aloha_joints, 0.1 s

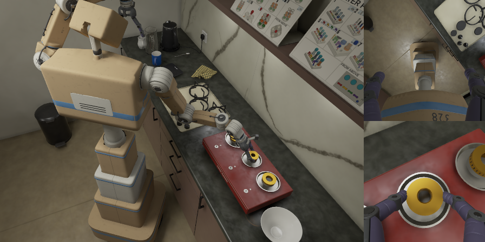R joints 18 15 93 86 23 -63 51, 75 -783 127, 6 -57 -82, -99 -10 0, 52, tips 0 -34 146, 0 34 146. L joints 158 -19 -142 64 0 88 -48, 347 -14 598, 0 0 -100, 0 -100 0, 126, tips 0 75 146, 0 -74 147. Torso joints 722. Base. Camera -925 -585 1333, 68 14 -72, 23 -97 3
[2.754, -0.326, -2.477, 1.112, 0.007, 1.528, -0.835, 1.00, 0.000, 0.075, 0.146, 0.000, -0.074, 0.147, 0.315, 0.263, 1.619, 1.498, 0.403, -1.095, 0.898, 0.41, 0.000, -0.034, 0.146, 0.000, 0.034, 0.146, 0.722, 0.000, 0.000, 0.000]

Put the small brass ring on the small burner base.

[2.754, -0.326, -2.477, 1.112, 0.007, 1.528, -0.835, 1.00, 0.000, 0.075, 0.146, 0.000, -0.074, 0.147, 0.320, 0.259, 1.628, 1.490, 0.392, -1.082, 0.898, 0.29, 0.000, -0.011, 0.139, 0.000, 0.000, 0.135, 0.722, 0.000, 0.000, 0.000]
